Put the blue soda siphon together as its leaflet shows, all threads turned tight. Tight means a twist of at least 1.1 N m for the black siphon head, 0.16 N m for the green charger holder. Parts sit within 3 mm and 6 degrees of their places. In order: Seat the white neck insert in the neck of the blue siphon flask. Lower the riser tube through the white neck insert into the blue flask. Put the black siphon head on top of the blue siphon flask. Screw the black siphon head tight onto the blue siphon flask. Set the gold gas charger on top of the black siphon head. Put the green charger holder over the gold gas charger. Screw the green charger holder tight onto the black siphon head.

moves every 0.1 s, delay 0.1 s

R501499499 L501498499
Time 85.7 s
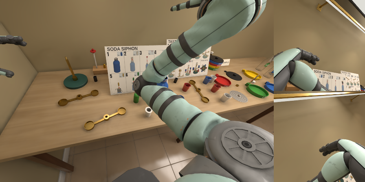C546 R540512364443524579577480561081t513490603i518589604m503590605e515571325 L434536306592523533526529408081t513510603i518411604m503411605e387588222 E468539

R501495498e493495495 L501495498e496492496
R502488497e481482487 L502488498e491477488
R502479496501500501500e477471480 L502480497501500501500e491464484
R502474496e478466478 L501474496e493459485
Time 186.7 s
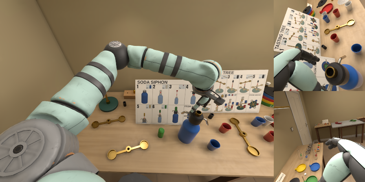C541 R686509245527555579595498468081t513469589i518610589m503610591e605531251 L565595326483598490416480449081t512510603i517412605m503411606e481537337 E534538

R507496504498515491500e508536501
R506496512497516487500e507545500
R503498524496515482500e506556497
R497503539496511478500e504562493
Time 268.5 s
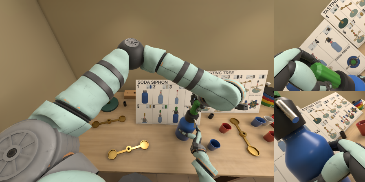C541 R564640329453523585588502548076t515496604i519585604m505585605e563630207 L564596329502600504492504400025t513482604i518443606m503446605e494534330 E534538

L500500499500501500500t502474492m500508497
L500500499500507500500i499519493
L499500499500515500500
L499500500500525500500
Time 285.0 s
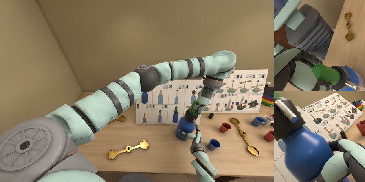C541 R563640329453523585588501548076t515496604i519584604m505585605e563630208 L564597328510598517553480583024t513482604i520443606m503447605e504553325 E534538

hold
Lt503479495i498516495m501506498
Lt501493499i501506499m500502500
Lt499500500i504500500m500499500
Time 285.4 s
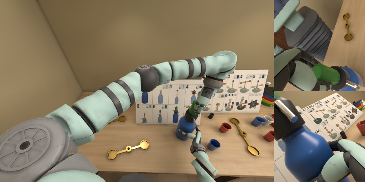C541 R564640329453523585588501548076t515496604i519584604m505585605e563630208 L564597328510598517554481582025t513482604i516443605m504447605e505553325 E534538

L499499500501498500500t499501500i502499500
L499499500501495500500t500501500i502498500m500498500
L499499500501487500500t501502500i501498500m500497500
L499499500500476500500t501504500i501495500m500492500
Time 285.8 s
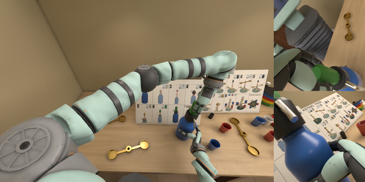C541 R564640329453523585588501548076t515496604i519585604m505585605e563630208 L564597328509598518551480584029t512485605i519441606m503446605e504553325 E534538

L500499501500462500500t501509499i500491499m500484499
L501499501500452499500t500506499i499493499m500485499
L501499501500448499500t500502500i498496500m500492500e472501519
L501498501499447499500t500498500m500499500
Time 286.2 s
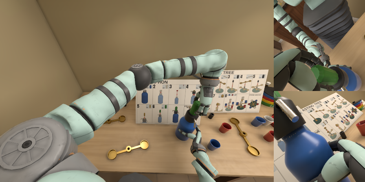C541 R564640329453523585588501548076t515496604i519584604m505585605e563630207 L564597328499598521502479598046t513491604i520433605m503432605e498554330 E534538

L501499502499447499500
L500499502499447499500
L500498502499447499500m500501501
L500498501500447499500
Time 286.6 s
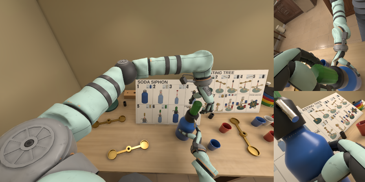C541 R564640329453523585588501548076t515496604i519585604m505585605e563630207 L565597329486598515438479576046t513490604i518432606m503431605e485553337 E534538

L499498501500448500500
L498499501499448500500
L498499501499448499500
L498499501500447499500
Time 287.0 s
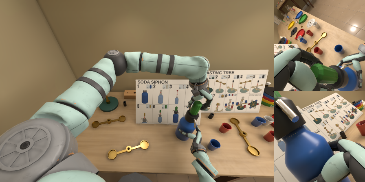C541 R564640329453523585588501548076t515496604i519585604m505585605e563630207 L564597330480598499402480497045t513490604i518432606m503432606e478544339 E534538

L498499500500447500500
L499498499499447500500e519472486
L499498499499447499500
L498498499500447500500
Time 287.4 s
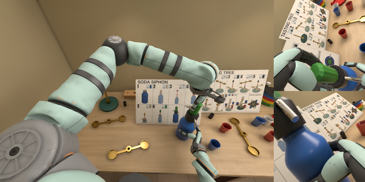C542 R564640329453523585588501548076t515496604i519585604m505585605e563630207 L564597329488598484434480427045t513490604i518432606m503432606e482531335 E534538

L497498499500447500500
Rt499550492m499474498 L497499498500447500500
L498499498500447501500
L499498497500449501500
